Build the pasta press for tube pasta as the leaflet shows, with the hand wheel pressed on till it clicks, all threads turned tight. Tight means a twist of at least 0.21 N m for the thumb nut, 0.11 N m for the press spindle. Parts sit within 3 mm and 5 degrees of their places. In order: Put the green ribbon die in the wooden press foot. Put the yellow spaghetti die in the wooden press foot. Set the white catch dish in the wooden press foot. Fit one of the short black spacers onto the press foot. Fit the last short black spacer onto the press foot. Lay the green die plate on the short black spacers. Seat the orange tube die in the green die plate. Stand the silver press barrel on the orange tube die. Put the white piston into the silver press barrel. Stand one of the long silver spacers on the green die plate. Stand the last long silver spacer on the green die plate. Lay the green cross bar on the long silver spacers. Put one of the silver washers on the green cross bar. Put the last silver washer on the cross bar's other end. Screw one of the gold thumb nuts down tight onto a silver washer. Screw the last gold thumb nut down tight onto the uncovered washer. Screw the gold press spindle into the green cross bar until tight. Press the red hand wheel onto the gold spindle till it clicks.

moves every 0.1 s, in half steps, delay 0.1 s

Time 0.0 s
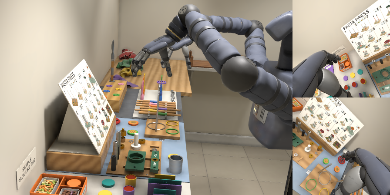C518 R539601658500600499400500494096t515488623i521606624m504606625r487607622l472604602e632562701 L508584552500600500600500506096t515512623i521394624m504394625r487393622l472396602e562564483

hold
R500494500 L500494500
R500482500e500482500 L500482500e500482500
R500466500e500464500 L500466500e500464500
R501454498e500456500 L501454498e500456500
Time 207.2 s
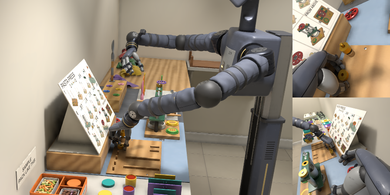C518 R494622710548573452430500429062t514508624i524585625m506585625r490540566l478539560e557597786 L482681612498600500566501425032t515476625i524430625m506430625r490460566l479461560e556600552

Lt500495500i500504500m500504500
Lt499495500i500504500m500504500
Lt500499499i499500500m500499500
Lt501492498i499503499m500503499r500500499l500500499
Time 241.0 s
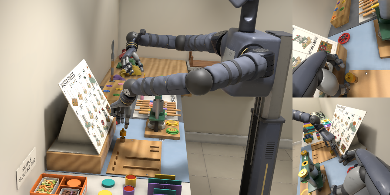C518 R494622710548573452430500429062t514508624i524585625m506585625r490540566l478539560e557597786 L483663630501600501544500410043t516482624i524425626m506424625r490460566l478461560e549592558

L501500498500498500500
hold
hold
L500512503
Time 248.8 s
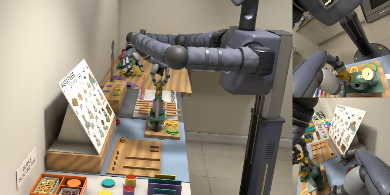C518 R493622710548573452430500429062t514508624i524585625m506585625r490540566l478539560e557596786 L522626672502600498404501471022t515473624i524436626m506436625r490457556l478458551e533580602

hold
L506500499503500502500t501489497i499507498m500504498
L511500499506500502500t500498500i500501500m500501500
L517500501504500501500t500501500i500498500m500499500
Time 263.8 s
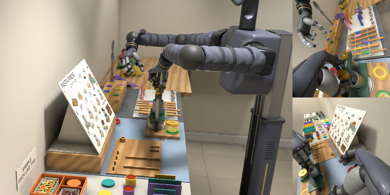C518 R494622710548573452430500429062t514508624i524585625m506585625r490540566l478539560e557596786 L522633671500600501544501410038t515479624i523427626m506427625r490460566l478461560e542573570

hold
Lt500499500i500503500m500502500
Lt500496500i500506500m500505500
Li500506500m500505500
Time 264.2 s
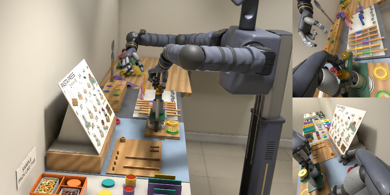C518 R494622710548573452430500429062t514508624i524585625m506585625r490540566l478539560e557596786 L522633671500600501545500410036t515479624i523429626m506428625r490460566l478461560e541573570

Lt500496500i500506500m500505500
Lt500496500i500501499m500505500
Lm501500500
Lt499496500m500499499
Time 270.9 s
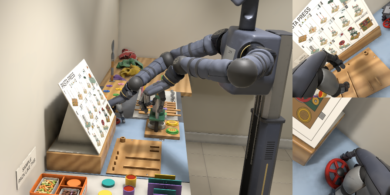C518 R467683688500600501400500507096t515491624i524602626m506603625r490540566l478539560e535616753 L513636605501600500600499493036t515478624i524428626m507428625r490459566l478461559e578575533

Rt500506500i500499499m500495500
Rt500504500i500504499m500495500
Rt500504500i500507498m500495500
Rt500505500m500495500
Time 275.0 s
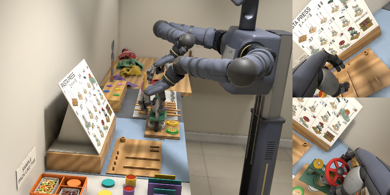C518 R523625672499600499400499507076t516504625i523596627m505595625r490543556l478542551e524574747 L513636604501600500600499493036t515478624i524428626m507428625r490459566l478461559e578575533

R500514500e500488500
R500514500e500492500
R500512500e500496500
R500514500
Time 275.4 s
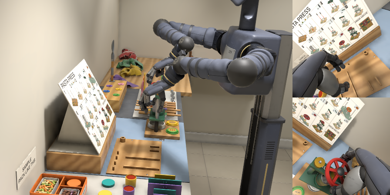C518 R523628672499600499400499507076t516504625i523595627m506594625r490543556l478542551e524572747 L513636605501600500600499493036t515478624i524428626m507428625r490459566l478461559e578575533

R500518500
R500526500
R500532500t502544492i500483502m500477497
R500534500
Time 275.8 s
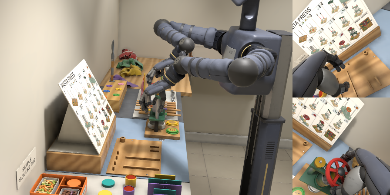C518 R523629672498600499400498507076t515504625i523595627m505594625r490543556l478542551e524572747 L513636605501600500600500493036t515478624i524428626m507428625r490459566l478461559e578575533

R500532500
hold
hold
hold
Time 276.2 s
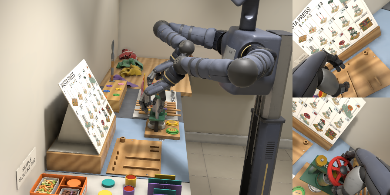C518 R523632672498600499400498507071t512507624i524597626m505589625r490543556l478542551e524574747 L513636605501600500600499493036t515478624i524428626m507428625r490459566l478461559e578575533

R498522499
R500530500
R500534500t506539493i498478503m501486498
R499536502i498479503
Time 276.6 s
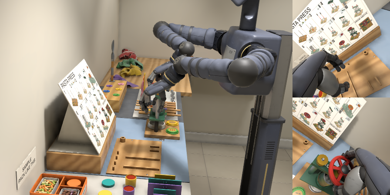C518 R523633672497600498400497507066t511510624i525599626m505583624r490543556l478542551e524575747 L513636605501600500600499493036t515478624i524428626m507428625r490459566l478461559e578575533

hold
R499532502
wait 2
R499534502
R497536500
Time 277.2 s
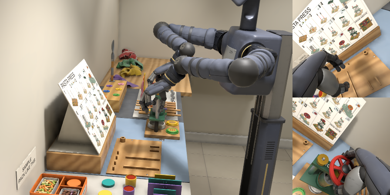C518 R523634672496600498400496507065t511513623i525601626m506583624r490543556l478542551e524576747 L513636605500600500600500493036t515478624i524428626m507428625r490459566l478461559e578575533

hold
hold
hold
R499522502
R499512502
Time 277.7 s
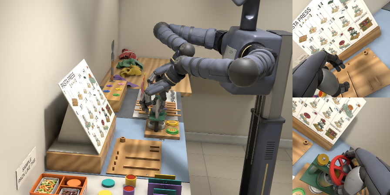C518 R523634671496600498400496507064t511513623i525601626m506582624r490543556l478542551e524576747 L513635605500600500600500493036t515478624i524428626m507428625r490459566l478461559e578575533

R498504499
R498496499e500490497
R498494499
hold
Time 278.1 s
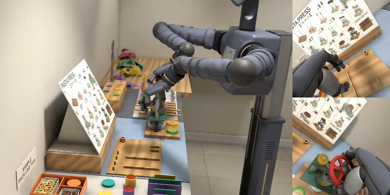C518 R523634672497600499400497507065t512512623i525601626m506583624r490543556l478542551e524575746 L513636605501600500600499493036t515478624i524428626m507428625r490459566l478461559e578575533

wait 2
R498496499t502518499i498489503m500494500
Rt499500500i500499500m500499500
Rt500499500i499500500m500501500
Rt500499500i500499500m500502500
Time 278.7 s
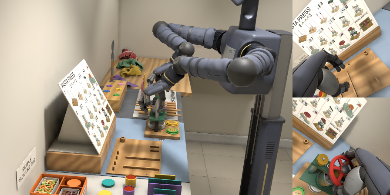C518 R523634672497600499400497507071t511508623i526605625m506583625r490543556l478542551e524575746 L513636605501600500600499493036t515478624i524428626m507428625r490459566l478461559e578575533

Rt501500500i500501500m500504500
Rt502492500m500512500r500499502l500499501
Rt504482500i499501500m500517501r500500504l500498504
Rt504482499i498501500r500499504l500499503
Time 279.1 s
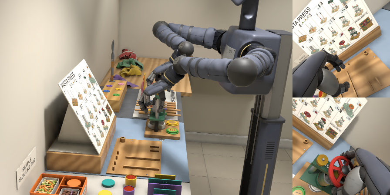C518 R523633672499600499400499507082t512502624i525605625m506593625r490542557l478541552e524575746 L513636604501600500600499493036t515478624i524428626m507428625r490459566l478461559e578575533

Rt502492500r500497504l501499505
Rt501501501r500498504l501499504
R500492500t500503501i499500500r500499505l501499504
R500474500
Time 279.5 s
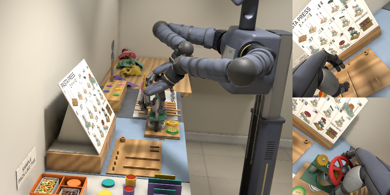C518 R523633671499600499400499507096t515489623i524606624m506602626r490540562l478539557e524575747 L513636604501600500600499493036t515478624i524428626m507428625r490459566l478461559e578575533

R502456501
R502442501
R497432510i501500500
R492428527e524456538
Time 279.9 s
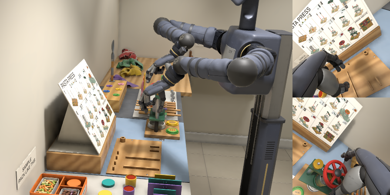C518 R523622672499600499400499507096t515491624i523606624m506602626r490540566l479539559e525570747 L513636604501600500600499493036t515478624i524428626m507428625r490459566l478461559e578575533

R487436550
R481450574
R476466590
R473480595i500498501
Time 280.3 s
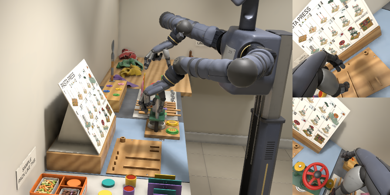C518 R519609684499600499400499507096t515491624i524605625m506602626r490540566l479539559e532563761 L513636604501600500600499493036t515478624i524428626m507428625r490459566l478461559e578575533

R474488593
R476490587
R481492571e568514559
R487494550
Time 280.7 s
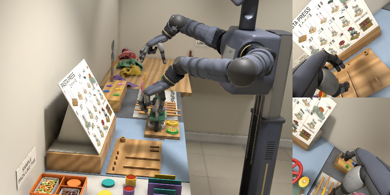C518 R513607704499600499400499507096t515491624i524603625m506602626r490540566l479539559e549568781 L513636605501600500600499493036t515478624i524428626m507428625r490459566l478461559e578575533

R492496530
hold
hold
hold
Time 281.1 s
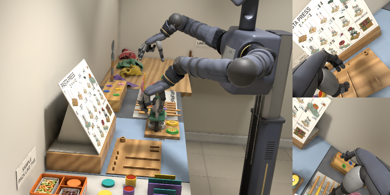C518 R512606710499600499400499507096t515491624i524603625m506602626r490540566l479539559e556570787 L513636605501600500600499493036t515478624i524428626m507428625r490459566l478461559e578575533

hold
hold
hold
hold
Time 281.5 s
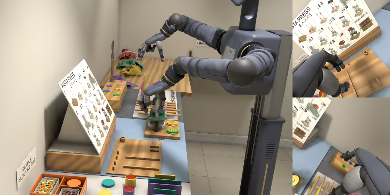C518 R512606710499600499400499507096t515491624i524603625m506602626r490540566l479539559e556570787 L513636605501600500600499493036t515478624i524428626m507428625r490459566l478461559e578575533

hold
hold
hold
hold
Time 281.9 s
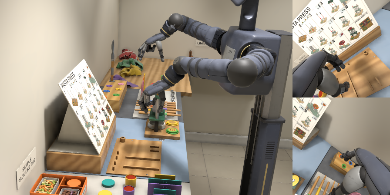C518 R512606710499600499400499507096t515491624i524603625m506602626r490540566l479539559e556570787 L513636604501600500600499493036t515478624i524428626m507428625r490459566l478461559e578575533

done
